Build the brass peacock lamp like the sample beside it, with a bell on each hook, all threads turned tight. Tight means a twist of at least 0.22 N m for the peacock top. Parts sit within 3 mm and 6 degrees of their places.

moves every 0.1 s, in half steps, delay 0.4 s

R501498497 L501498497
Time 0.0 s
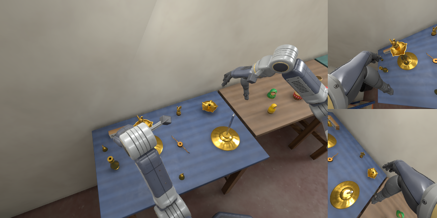C551 R568640388500600499439500579096t515488623i521606624m504606625r487607622l472604602e644637353 L465640325500600500561500421096t515512623i521394624m504394625r487393622l472396602e496657274

hold
Li501500500r500511501l500502501
R499498496 L499500496i502500500m501500500r500542494l502524507
Li502500500m502500500r502564467l506554496
Lr503551448l507561468
Ll504538454
Li501500500r501504479l502512463
Ll500500483
Lr500500495l501499494
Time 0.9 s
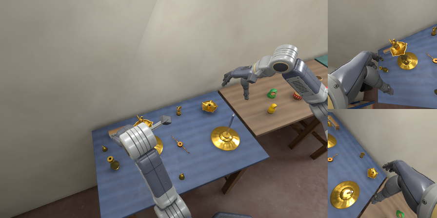C551 R568640387500600499439500579096t515488623i521606624m504606625r487607622l472604602e644637353 L465640325500600500561500421096t515512623i523394624m506394625r489457591l477450598e496657274

hold
Ri501500500r500489501l500498501 Lr500500498
Ri502500500m501500500r500458494l502476507 Lr500499499
Rm502500500r502437467l506446496
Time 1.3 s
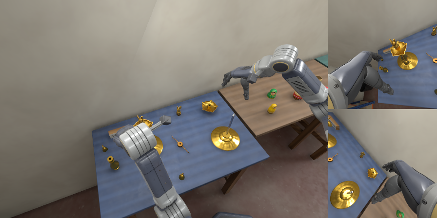C551 R568640387500600499439500579096t515488623i521606624m504606625r487607622l472604602e644637353 L465640325500600500561500421096t515512623i524395624m506394625r490461570l479462561e496657274

Rm502500500r503449447l507439468
Ri501500500r502476456l505461455
Rr501496479l501489465
Rl500501483
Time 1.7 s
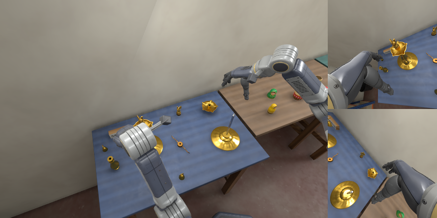C551 R568640388500600499439500579096t515488623i523605624m505606625r488563614l474577609e644637353 L465640325500600500561500421096t515512623i524395624m506394625r490460567l479460559e496657274

Rr500500498
Rr500501496l501500497 L499498498
L495494498503500501500
Rr500500498 L489488498506502504500e481498490
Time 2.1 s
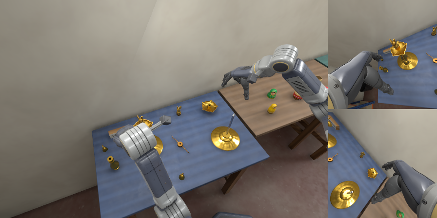C551 R568640387500600499439500579096t515488623i524605624m506606625r490539570l478539564e644637353 L465640325500600500561500421096t515512623i524395624m506394625r490460566l479460559e496657274

Rr500500499 L484480497509504507500e467494480
L480476497510504509500e461492473
L475472494512504509500e454490465
L472474493512506509500e446488455
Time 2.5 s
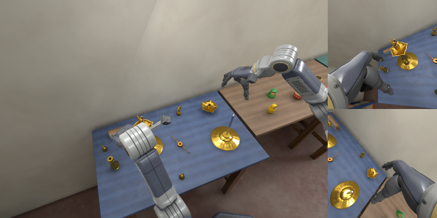C551 R568640388500600499439500579096t515488623i524605624m506606625r490540567l479539560e644637353 L464640325499600501561501421096t515512623i524395624m506394625r490460566l479460559e494657273

L473476488510508511500e440488445
L476482485510510509500e440486436
L480490479508510506500e443486427
L485502476505510502500e447486417
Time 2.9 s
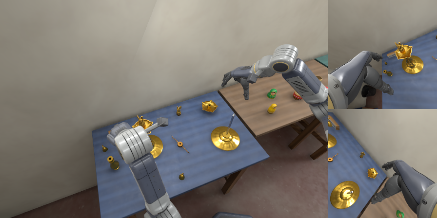C551 R568640387500600499439500579096t515488623i524605624m506606625r490540566l479539560e644636353 L458634325492599509557512419096t515512623i524395624m506394625r490460566l479460559e484655266

L488512470501510497500e452482411
L492524465499508492500e459480406
L494534460498506488500e468484403
L499540456497504484500e476482407
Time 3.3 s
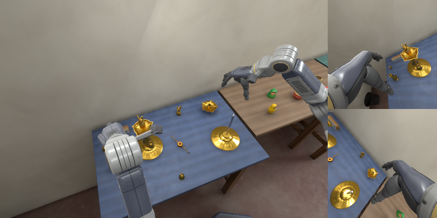C551 R568640387500600499439500579096t515488623i524605624m506606625r490540566l479539560e644637353 L454631322487598515551519416096t515512623i524395624m506394625r490460566l479460559e471651250

L503544454496502482500e485480414
L506544456495502480500e493482420
L506540458495500480500e497482431
L508534461496498482500e501486442
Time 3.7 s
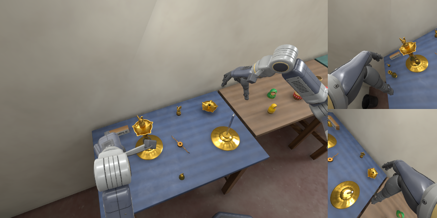C551 R568640387500600499439500579096t515488623i524605624m506606625r490540566l479539560e644637353 L452639314496599514548514413096t515512623i524395624m506394625r490460566l479460559e464647229

L508528468497498484500e502488457
L505520477498498488500e502492470
L504510486499498492500e501494485
hold
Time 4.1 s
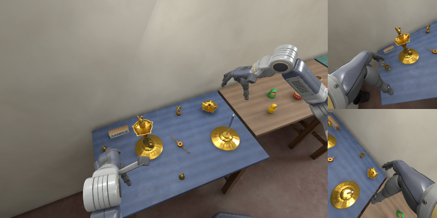C551 R568640387500600499439500579096t515488623i524605624m506606625r490540566l479539560e644636353 L454647305508599510549505413096t515512623i524395624m506394625r490460566l479460559e464644213

hold
hold
hold
hold
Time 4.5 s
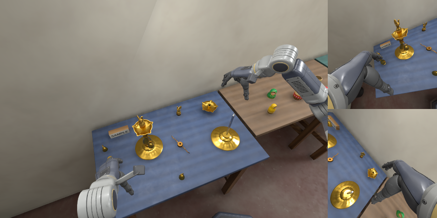C551 R568640387500600499439500579096t515488623i524605624m506606625r490540566l479539560e644636353 L455651301516598509550500414096t515512623i524395624m506394625r490460566l479460559e464643208

L501498497
L502498495
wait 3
B501502497
B504509487
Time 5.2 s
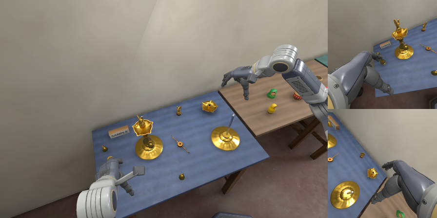C551 R568640387500600499439500579096t515488623i524605624m506606625r490540566l479539560e644637353 L455651301516598509550500414096t515512623i524395624m506394625r490460566l479460559e464643208

B509520472
B515530456
B520538444
B523544436
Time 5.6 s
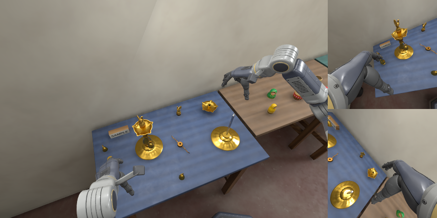C551 R569640387500600499440500580096t515488623i524605624m506606625r490540566l479539560e644636352 L455650303516598509549500413096t515512623i524395624m506394625r490460566l479460559e462643209

B525548432
L502498499 B525548430
B524545433
B521540440
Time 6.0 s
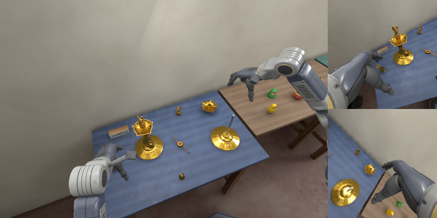C551 R575640385500600500454500589096t515488623i524605624m506606625r490540566l479539560e644636339 L449651320517598506535500406096t515512623i524395624m506394625r490460566l479460559e441643226

B518533451
B513525464
B507514479
hold
